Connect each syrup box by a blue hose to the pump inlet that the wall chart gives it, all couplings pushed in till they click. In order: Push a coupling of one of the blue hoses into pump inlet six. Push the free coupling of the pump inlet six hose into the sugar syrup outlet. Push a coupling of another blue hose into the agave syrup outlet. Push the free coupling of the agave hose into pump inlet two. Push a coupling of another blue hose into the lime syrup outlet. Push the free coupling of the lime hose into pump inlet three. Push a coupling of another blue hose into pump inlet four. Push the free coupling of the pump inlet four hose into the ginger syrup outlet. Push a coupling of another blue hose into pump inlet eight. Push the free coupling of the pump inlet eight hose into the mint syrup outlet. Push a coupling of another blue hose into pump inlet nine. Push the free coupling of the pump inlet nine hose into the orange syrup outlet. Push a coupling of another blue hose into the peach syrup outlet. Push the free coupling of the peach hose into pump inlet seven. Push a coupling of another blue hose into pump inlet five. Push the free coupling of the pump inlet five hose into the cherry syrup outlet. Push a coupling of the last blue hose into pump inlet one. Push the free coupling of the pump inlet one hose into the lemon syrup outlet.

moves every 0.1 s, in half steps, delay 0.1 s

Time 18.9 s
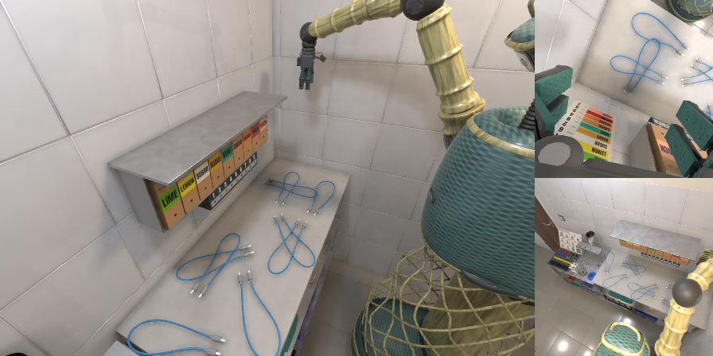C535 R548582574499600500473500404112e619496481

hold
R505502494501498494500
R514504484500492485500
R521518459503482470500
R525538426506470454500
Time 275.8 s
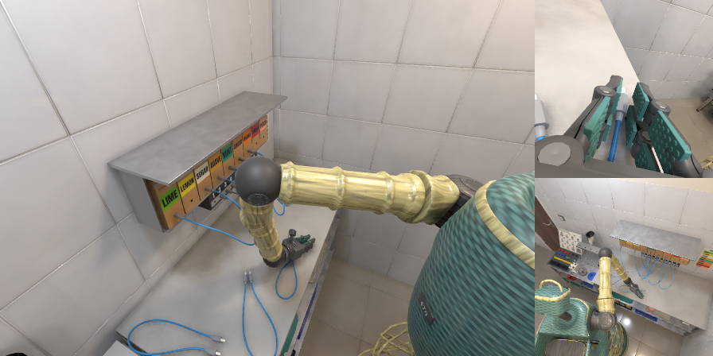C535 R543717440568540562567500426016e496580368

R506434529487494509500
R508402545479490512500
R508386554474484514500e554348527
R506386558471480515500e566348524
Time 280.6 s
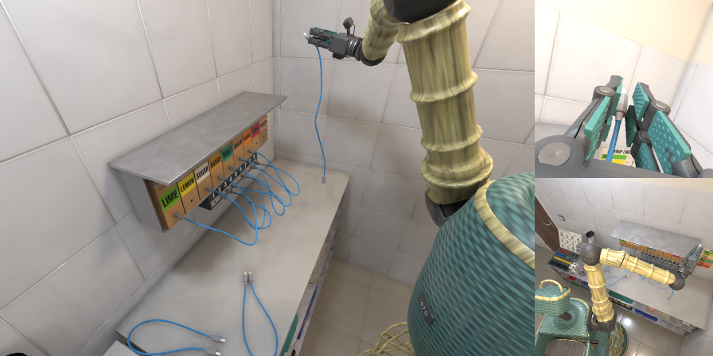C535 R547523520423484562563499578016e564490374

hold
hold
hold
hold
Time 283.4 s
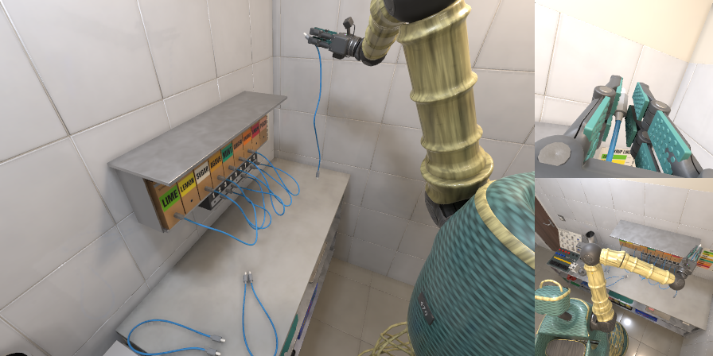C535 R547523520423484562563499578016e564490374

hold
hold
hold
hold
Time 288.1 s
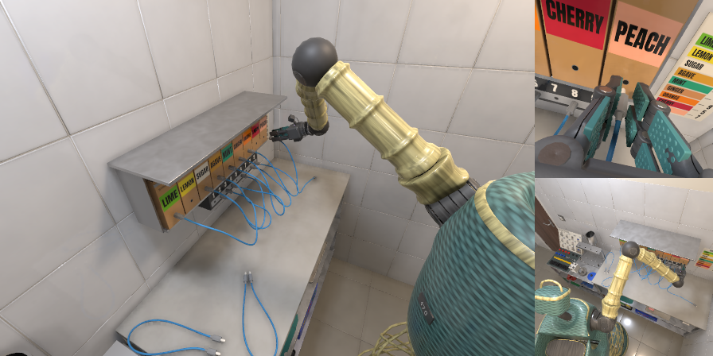C535 R509630533417537541544500590016e532528423

hold
hold
hold
hold
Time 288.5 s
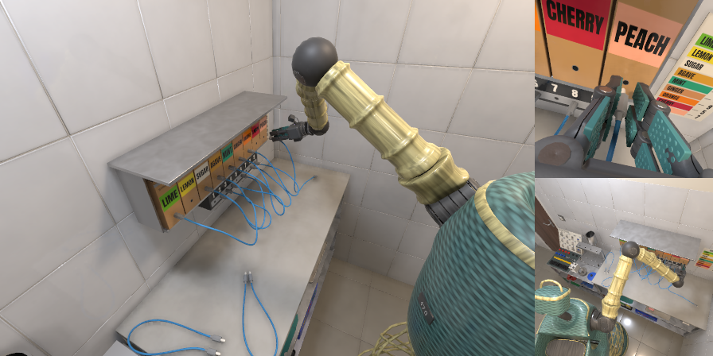C535 R509630533417537541544500590016e532528423

hold
hold
hold
hold
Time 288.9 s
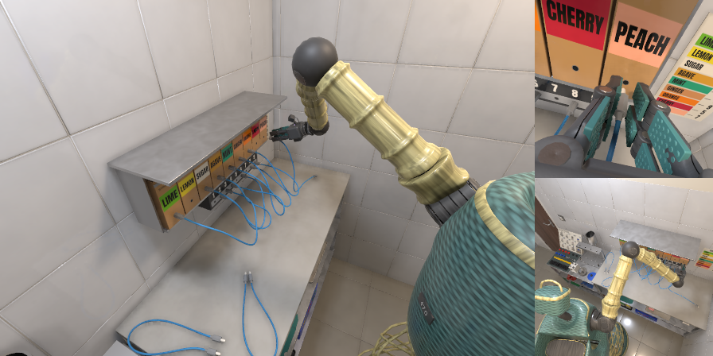C535 R509630533417537541544500590016e532528423

hold
hold
hold
hold
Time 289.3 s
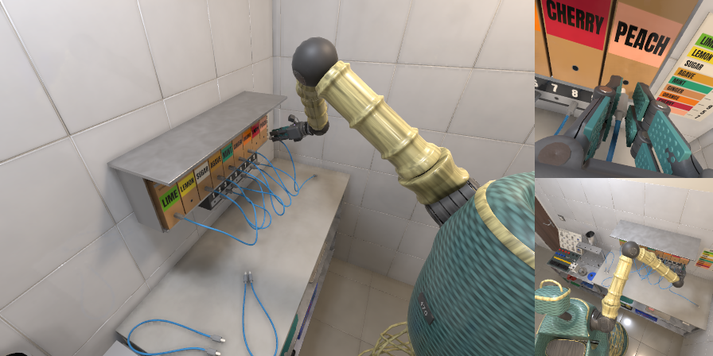C535 R509630533417537541544500590016e532528423

hold
hold
hold
hold
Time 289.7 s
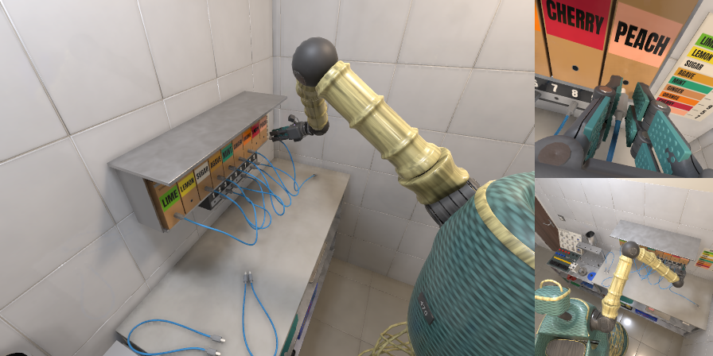C535 R509630533417537541544500590016e532528423

hold
hold
hold
hold
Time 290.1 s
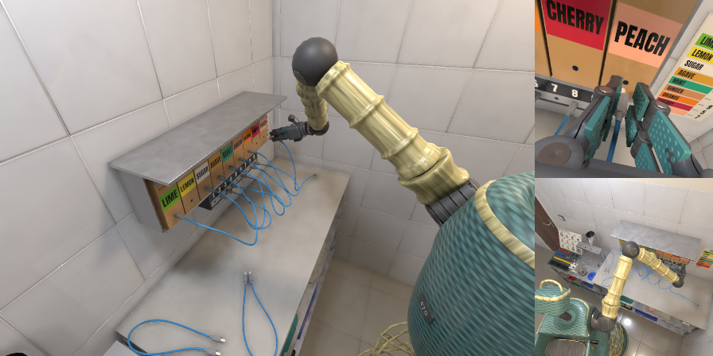C535 R509630533417537541544500590016e532528423

hold
hold
hold
hold
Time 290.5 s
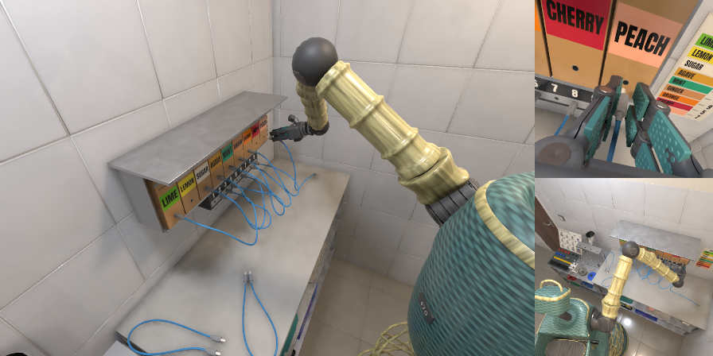C535 R509630533417537541544500590016e532528423

hold
hold
hold
hold
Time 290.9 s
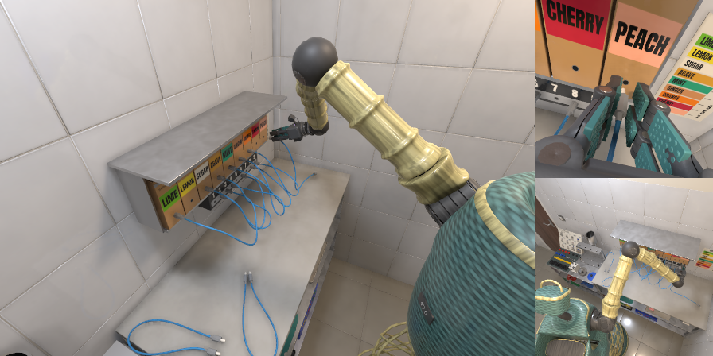C535 R509630533417537541544500590016e532528423

hold
hold
hold
hold
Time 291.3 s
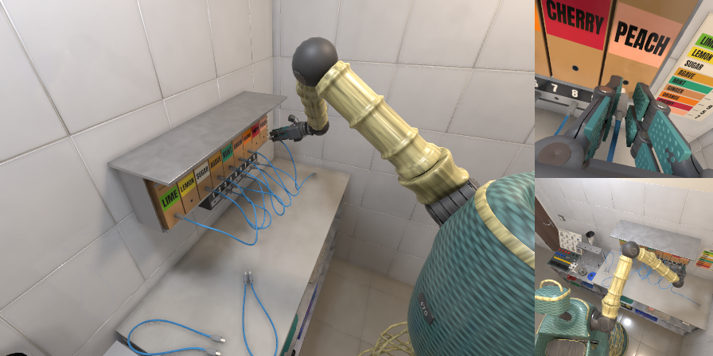C535 R509630533417537541544500590016e532528423

hold
hold
hold
hold
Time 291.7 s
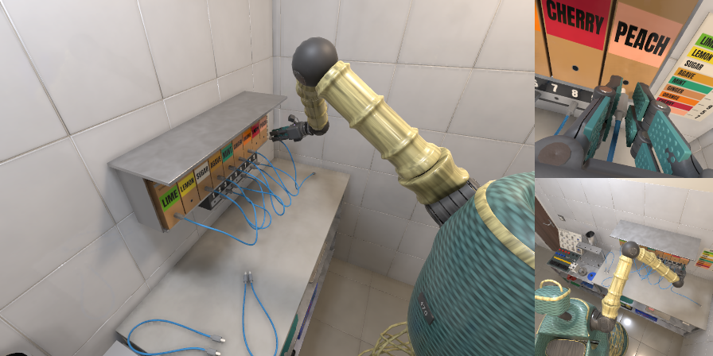C535 R509630533417537541544500590016e532528423

hold
hold
hold
hold
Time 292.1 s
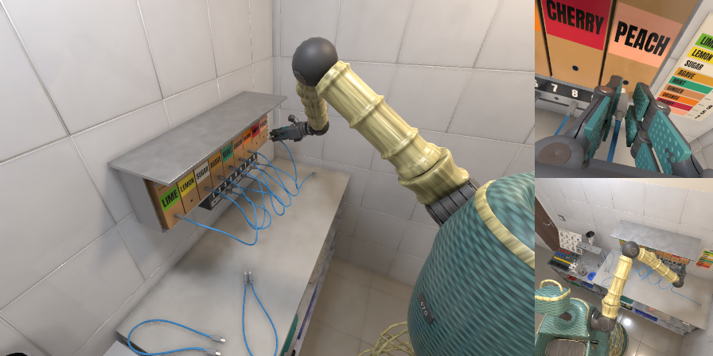C535 R509630533417537541544500590016e532528423

R490500507
R482502511
R482502511
R484500510
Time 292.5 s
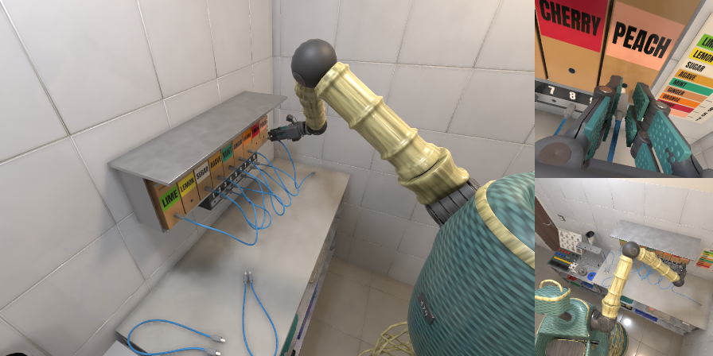C535 R506630536417537541544500590016e531529424

R486498507
R487498505
hold
hold
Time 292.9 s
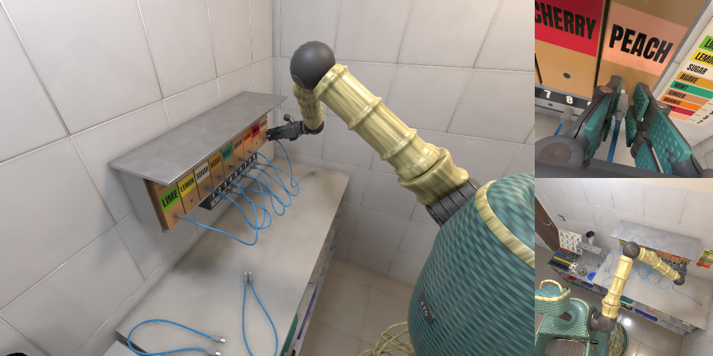C535 R504630537417538541544501590016e530530424

R495500502
R491500505
R481500509
R472500513e498506504
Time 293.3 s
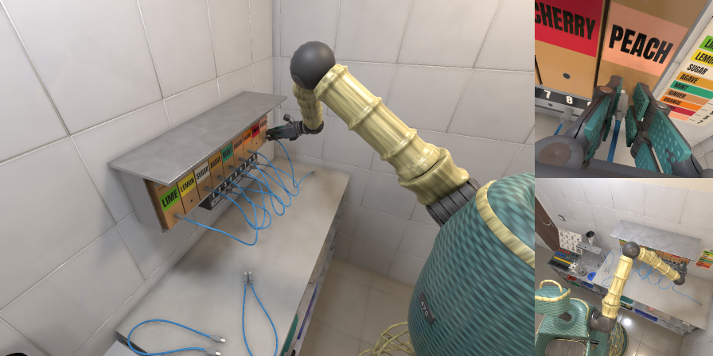C535 R503630537417538540544501590016e530531424

R467500515e497506505
R466500517e496508505
R463500518
R463502518506502507500
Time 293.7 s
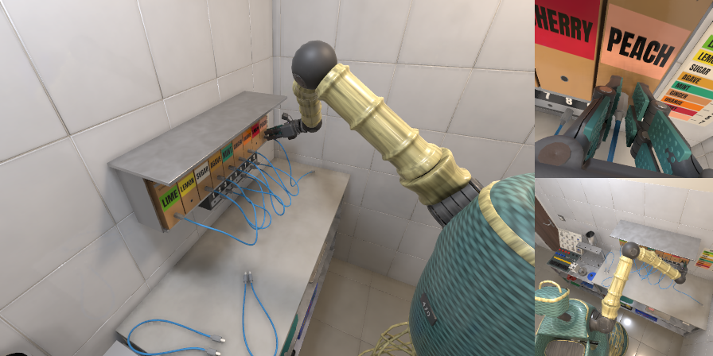C535 R502630538418541539544501590016e530530424

R461502517
R469502514
R481502507
R492500503
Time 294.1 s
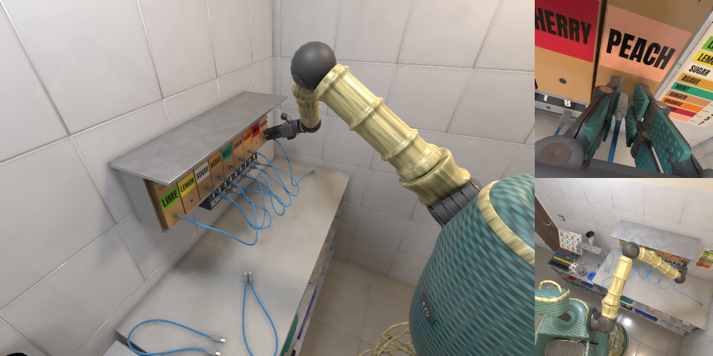C535 R501630538418539541545501590016e530531423

R497500501
R501500498
hold
hold
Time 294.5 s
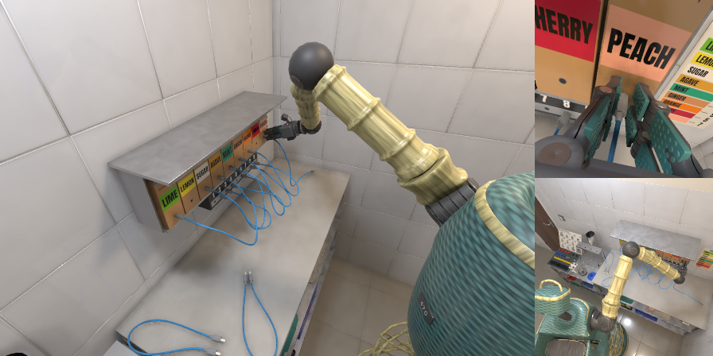C535 R501630538417538542545500589016e530531423

R500500500
hold
hold
R499500497
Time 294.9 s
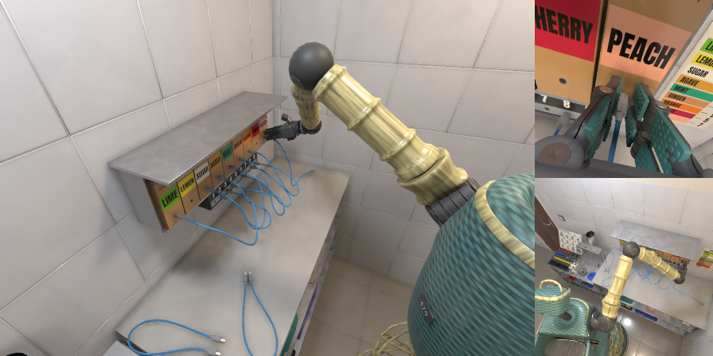C535 R501630538417537541545500590016e530531424

hold
hold
hold
hold
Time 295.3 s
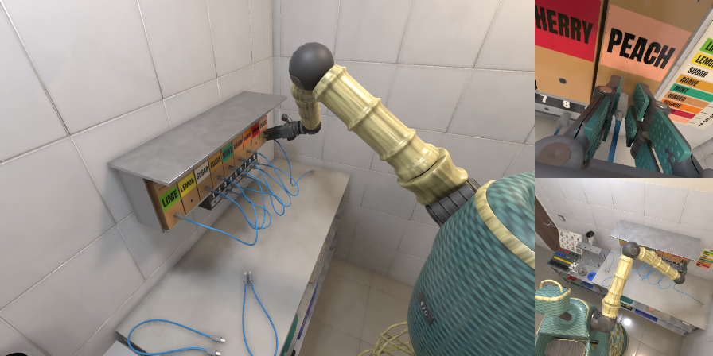C535 R501630538417537541545500589016e530531424

hold
hold
hold
hold
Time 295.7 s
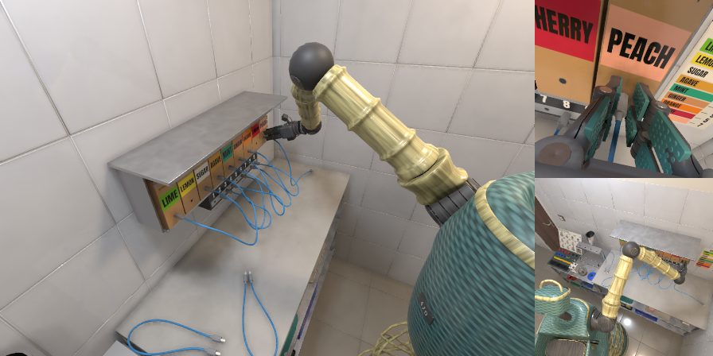C535 R501630538417537542545500589016e530531424

hold
hold
hold
hold
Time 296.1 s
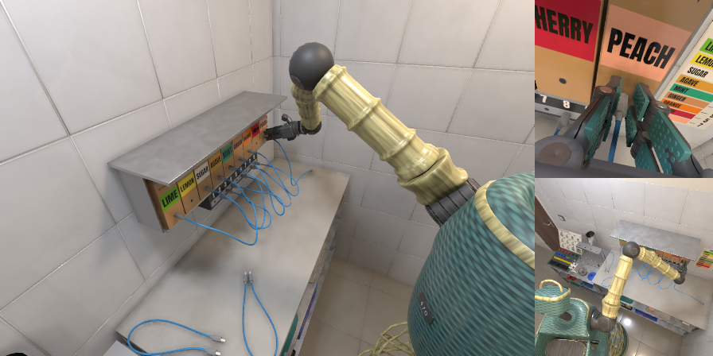C535 R501630538417537542545500589016e530531424

hold
hold
hold
hold
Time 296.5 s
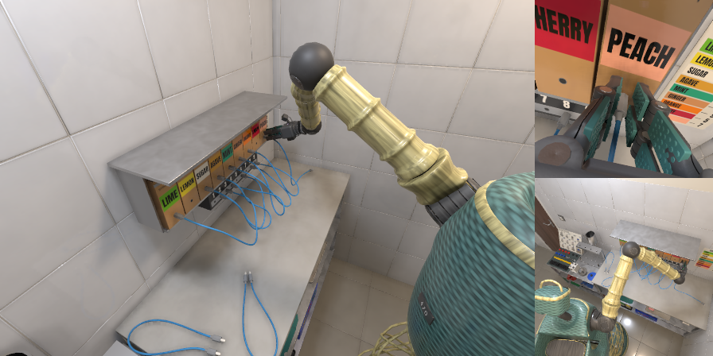C535 R501630538417537542545500589016e530531424

hold
hold
hold
hold
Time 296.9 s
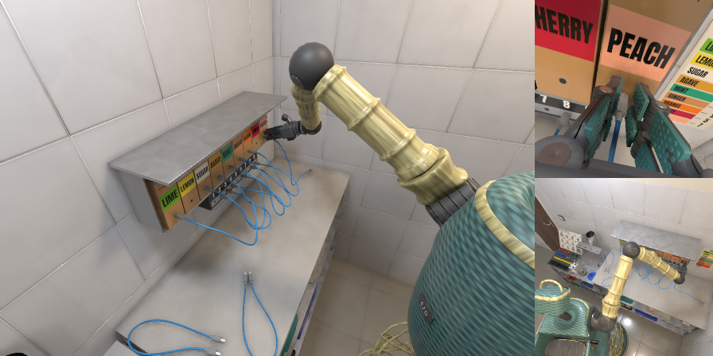C535 R501630538417537541545500589016e530531424

hold
hold
hold
hold
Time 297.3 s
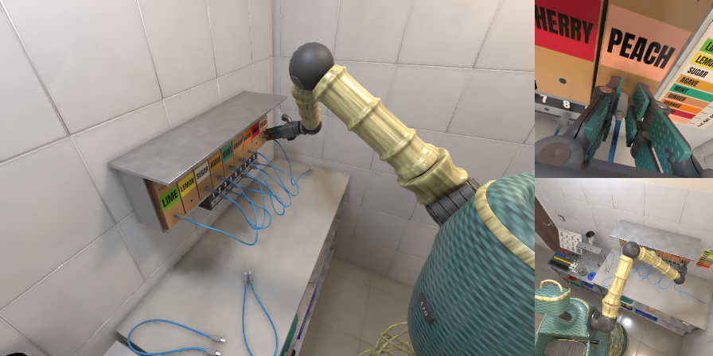C535 R501630538417537541545500589016e530531424

hold
hold
hold
hold
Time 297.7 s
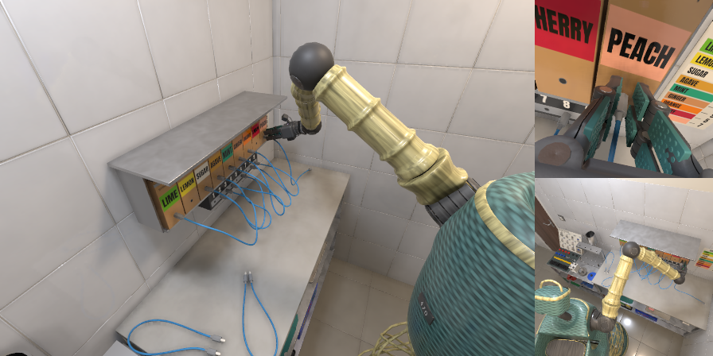C535 R501630538417537541545500589016e530531424

hold
hold
hold
hold
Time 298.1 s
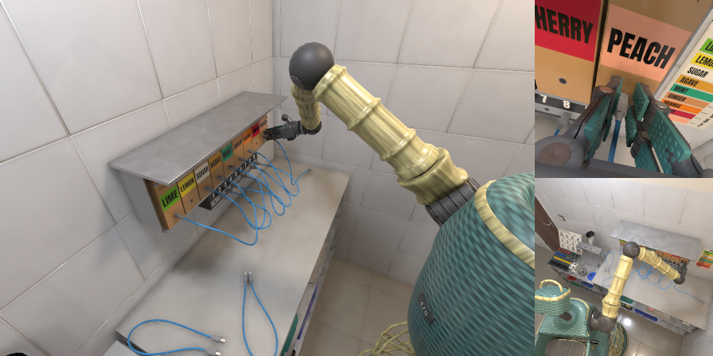C535 R501630538417537541545500589016e530531424

hold
hold
hold
hold
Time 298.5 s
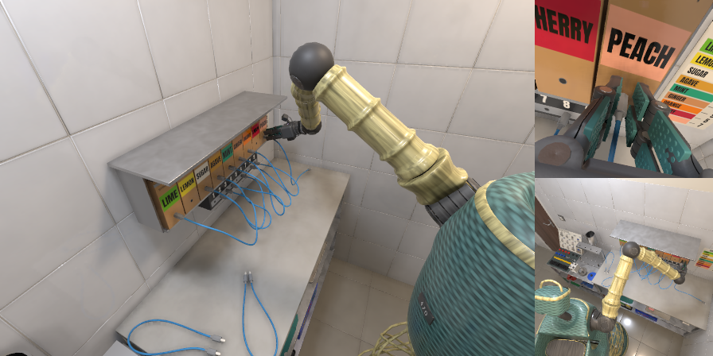C535 R501630538417537541545500589016e530531424

hold
hold
hold
hold
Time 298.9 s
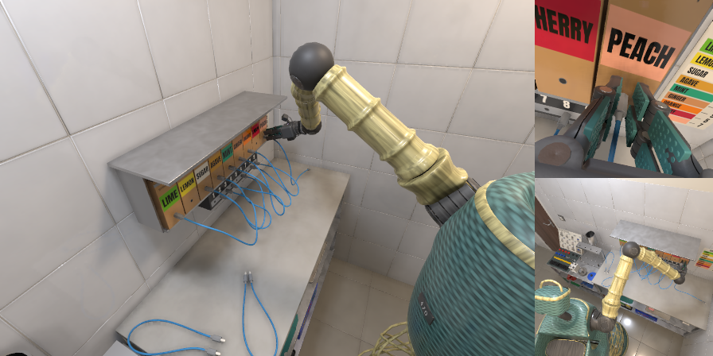C535 R501630538417537541545500589016e530531424

hold
hold
hold
hold
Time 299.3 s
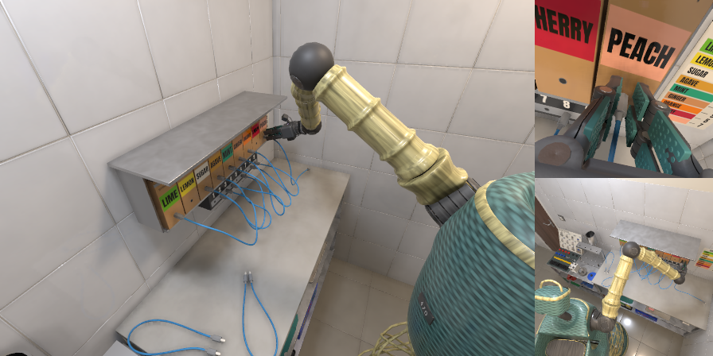C535 R501630538417537541545500589016e530531424

hold
hold
hold
hold
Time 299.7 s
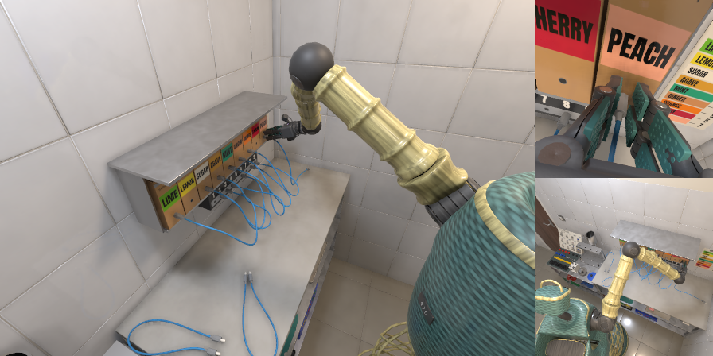C535 R501630538417537541545500589016e530531424

hold
hold
hold
hold
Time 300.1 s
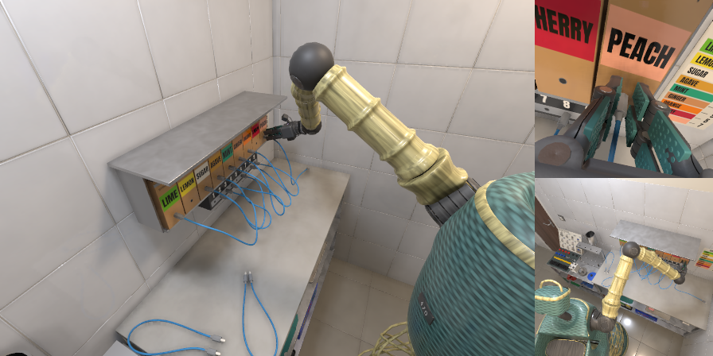C535 R501630538417537541545500590016e530531424

hold
hold
hold
hold
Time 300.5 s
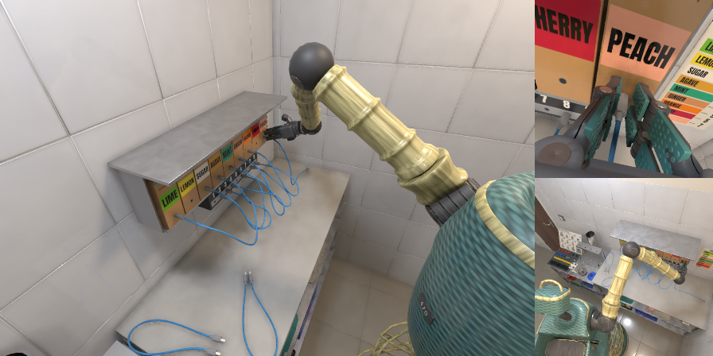C535 R501630538417537541545500590016e530531424

hold
hold
hold
hold
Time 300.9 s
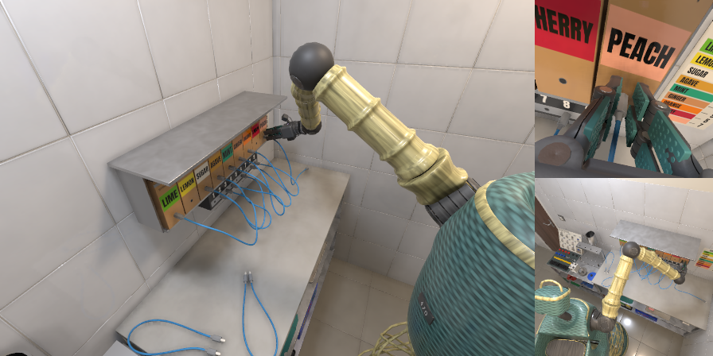C535 R501630538417537541545500590016e530531424

hold
hold
hold
hold
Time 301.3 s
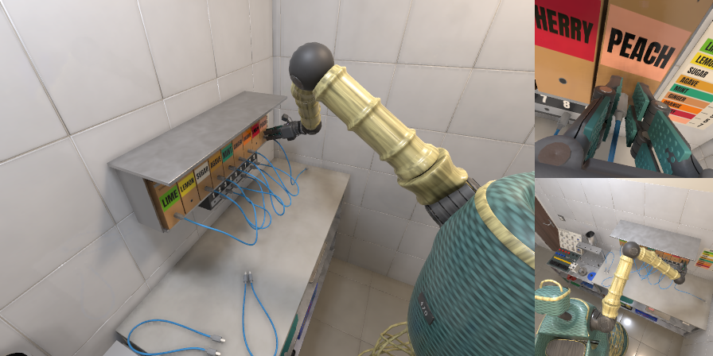C535 R501630538417537541545500590016e530531424

hold
hold
hold
hold
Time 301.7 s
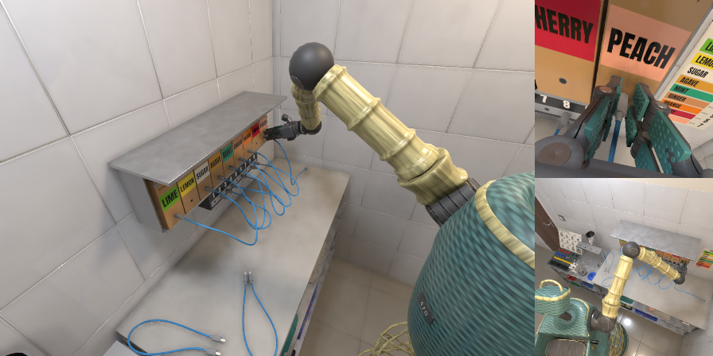C535 R501630538417537541545500590016e530531424

hold
hold
hold
hold
